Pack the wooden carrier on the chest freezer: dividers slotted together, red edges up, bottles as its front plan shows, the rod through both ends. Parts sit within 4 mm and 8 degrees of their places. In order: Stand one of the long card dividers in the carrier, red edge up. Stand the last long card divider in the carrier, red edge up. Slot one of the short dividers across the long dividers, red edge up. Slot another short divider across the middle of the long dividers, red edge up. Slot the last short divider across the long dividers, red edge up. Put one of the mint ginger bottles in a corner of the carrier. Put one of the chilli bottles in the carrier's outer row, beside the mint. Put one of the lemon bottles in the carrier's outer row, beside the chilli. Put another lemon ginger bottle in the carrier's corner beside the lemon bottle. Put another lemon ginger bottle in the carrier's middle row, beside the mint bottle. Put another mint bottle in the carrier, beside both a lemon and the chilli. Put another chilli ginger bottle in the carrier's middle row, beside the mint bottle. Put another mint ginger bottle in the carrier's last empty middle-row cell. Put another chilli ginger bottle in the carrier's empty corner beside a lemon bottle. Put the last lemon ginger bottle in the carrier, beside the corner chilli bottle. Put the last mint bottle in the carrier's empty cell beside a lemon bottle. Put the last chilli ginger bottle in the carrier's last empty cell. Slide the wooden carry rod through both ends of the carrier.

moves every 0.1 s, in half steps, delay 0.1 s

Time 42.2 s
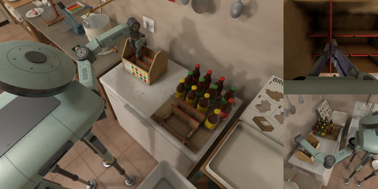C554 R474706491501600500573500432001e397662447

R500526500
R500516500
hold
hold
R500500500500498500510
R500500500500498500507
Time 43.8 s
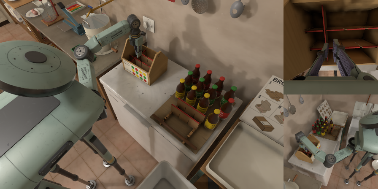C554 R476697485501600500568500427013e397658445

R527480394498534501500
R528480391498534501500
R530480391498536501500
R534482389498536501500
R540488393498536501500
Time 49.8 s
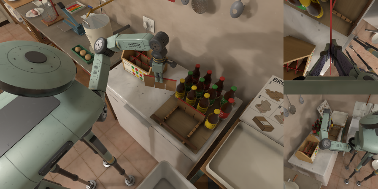C554 R506673404501600500470500405001e431645441

R428478581501470502500
R426476582501470502500
R425478584500470500500
R427480585500470500500
R433484587501470502500e431498486
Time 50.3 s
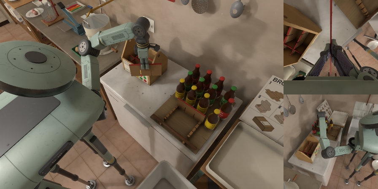C554 R487667425501600500497500400001e408647443

R443488589501470502500e440490480
R461500591501470502500e460494486
R485512589500472500500
R509528593501472502500
R526538596503474501500
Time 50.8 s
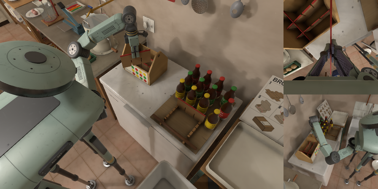C554 R474666449500600499524499403001e395647440

R535538592502476499500
R536536585502476499500
R530532572502478499500
R527528562504482498500
R524524555504486498500
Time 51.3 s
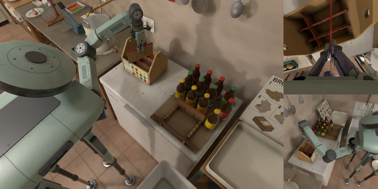C554 R481675471500600499545499411001e404650443

R521520545502488499500
R513514527
hold
R502500499
hold
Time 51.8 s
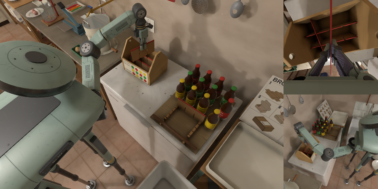C554 R485679481500600500553500415001e409652445

R503500501500498500500
hold
R500504500500498500500
R502514499500494500500
R502520499500488500500
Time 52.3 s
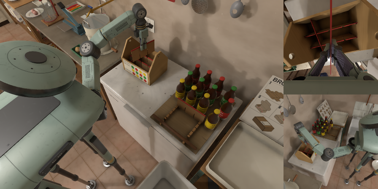C554 R485679481501600500554500416001e409652445

R503518501498484501500
R500512500498480501500
R500510500500476500500
R500508500500476500500
R500506500500480500500
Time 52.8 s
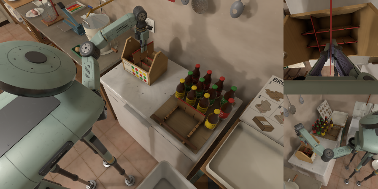C554 R486683481500600499566499425001e408653445

R502510499500486500500
R500518500
R500524500
R500528500
R500536500
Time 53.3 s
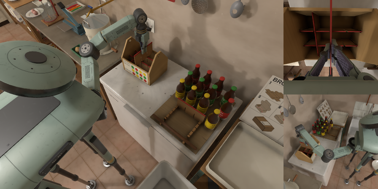C554 R486687481500600499574499432001e407654446

R500548500
R500558500
R500564500
R501564502
R500552500
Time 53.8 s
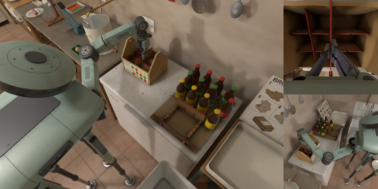C554 R486700480500600499574499432001e404660447

R500542500
R500532500
R500520500
R500508500
hold
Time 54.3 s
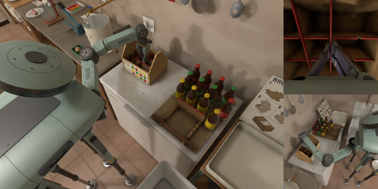C554 R486710480500600499574499432001e403665448

hold
R500500500500500500510
R500500500500500500507
hold
hold
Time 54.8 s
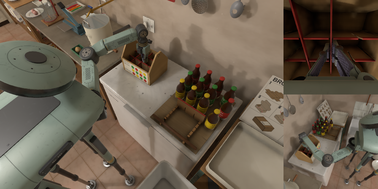C554 R486711481500600499574499432009e403665449

R500486500
R500460500
R502440495502502499500
R502436486502504499500
R501446464500512500500e502480495
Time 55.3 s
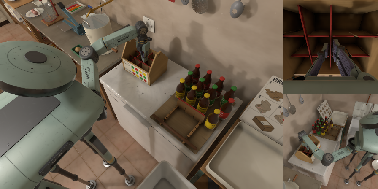C554 R486703480500600500573499432013e404662448

R503454437498524501500
R502460411498532501500
R500460398499534503500
R503462395499538503500
R513468397498538501500
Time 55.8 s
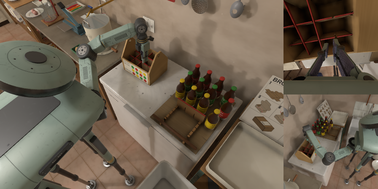C554 R486691463500600500557500418013e402656446

R526478401498538501500
R545488403498540501500
R559500410498538501500
R570508414498538501500
R572510419498538501500
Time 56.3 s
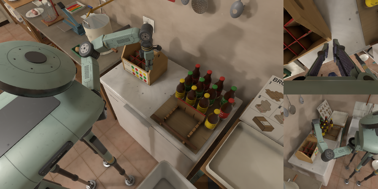C554 R495686437499600500525500403013e410653445

R575512420499540498500
R575512420499540498500
R575512420499538498500
R575512420499538498500
R576512418499540498500
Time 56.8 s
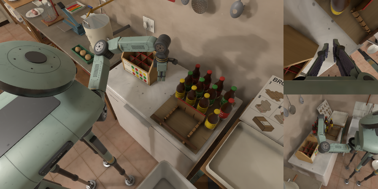C554 R514689416499600500490500400013e433652444

R576512418499540498500e596512474
R577512419499538498500
R577514419499538498500
R575514420499538498500
R573514421499538498500
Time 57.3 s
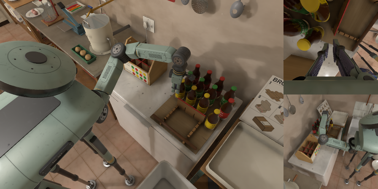C554 R534692394499600500456500410013e458654436

R572512424499538498500
R562514435499532498500
R544518453501524497500
R527518472501514497500
hold
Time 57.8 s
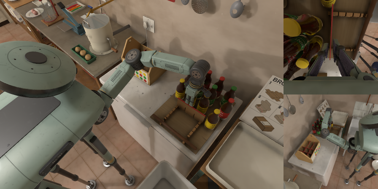C554 R551696376499600500431500428013e477656423

hold
hold
hold
R500518500
R498536501
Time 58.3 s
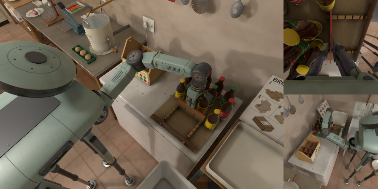C554 R552697374500600500429500429013e478657423

R498548501
R498546501
R500538500
R501528502500502500487
R502516504
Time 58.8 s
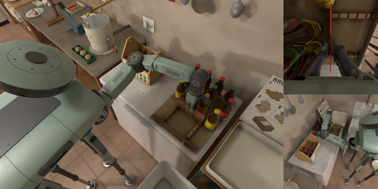C554 R552708374500600500430500429013e478662425

R502506504
R503500501
hold
hold
hold
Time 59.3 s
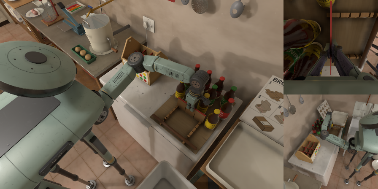C554 R552710375500600500429500430002e479663425

R500472500
R500444500
R500420500
R498414501
R493414503500498500500
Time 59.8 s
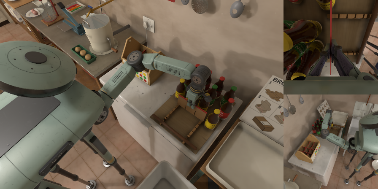C554 R552700375500600500429500430001e478658423

R486424509500494500500
R472442524500488500500
R454460539500482500500
R433474556500474500500
R420476564499470503500e424494554
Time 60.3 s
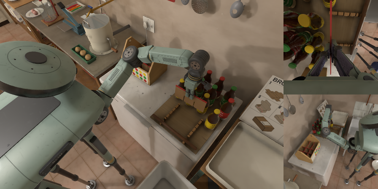C554 R546682380501600500435501424001e472649424

R413474572499466503500
R413472572499466503500
R413472572501466502500
R413474572501468502500
R411476573501466502500
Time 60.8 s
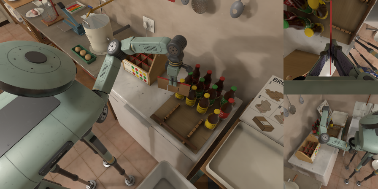C554 R525675398501600500459500409001e449647437

R413476572500466500500
R413474572500466500500
R413474574499466503500
R413474574499466503500
R413474574501466502500
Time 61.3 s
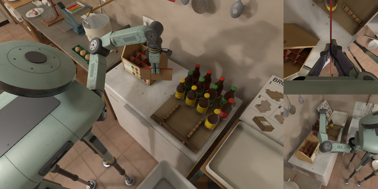C554 R502669417501600500489500401001e423645442

R412474571500466500500
R414474570500468500500e413494484
R430480566501470502500e428488479
R451490565501472502500e449488482
R482506568501474502500e479496492
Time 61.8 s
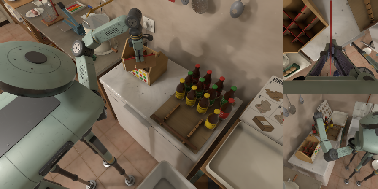C554 R480662435501600500519500402001e400645440

R505520577500474500500
R533536579500476500500
R551544580502478499500
R556542567503482501500
R549536552502484499500
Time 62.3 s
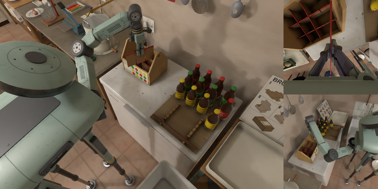C554 R483668455500600499540499408001e402646441

R548534546504486498500
R545532543502488499500
R543530539502490499500
R536526534502492499500
R523516520
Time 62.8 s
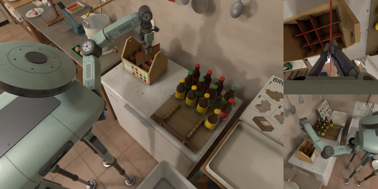C554 R494677467500600500551500414001e414649444

hold
hold
hold
R502510499500496500500
R502518499498490501500
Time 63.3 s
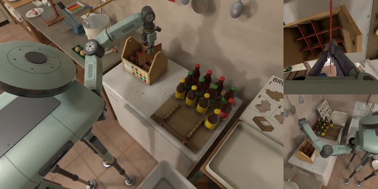C554 R497679470500600501553500415001e416649444

R502520499498484501500
R501516497500482500500
R499512498500478500500
R500508500500474500500
R501506502500478500500
